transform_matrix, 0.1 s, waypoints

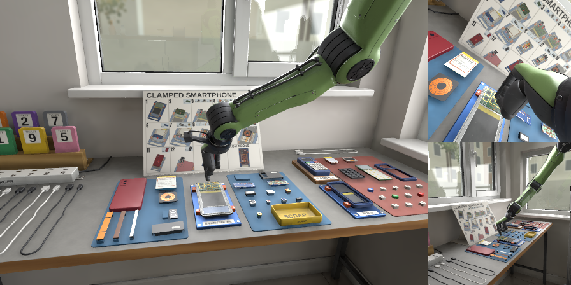R 283 -549 47, 0 0 -100, 0 -100 0, 0, tips 21 44 80, 17 49 125, 6 44 74, -10 40 66. Base. Camera 383 93 375, -17 -93 -32, -99 17 2
matrix: 1.000 -0.002 0.002 0.283 -0.002 -1.000 -0.001 -0.549 0.002 0.001 -1.000 0.047; gripper: 0.000; thumb: 0.021 0.044 0.080; index: 0.017 0.049 0.125; middle: 0.006 0.044 0.074; ring: -0.010 0.040 0.066
base: 0.000 0.000 0.000

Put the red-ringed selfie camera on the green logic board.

matrix: 1.000 -0.001 0.003 0.281 -0.001 -1.000 -0.001 -0.546 0.003 0.001 -1.000 0.075; thumb: 0.021 0.044 0.081; index: 0.017 0.048 0.125; middle: 0.006 0.043 0.074
base: -0.001 0.000 -0.001
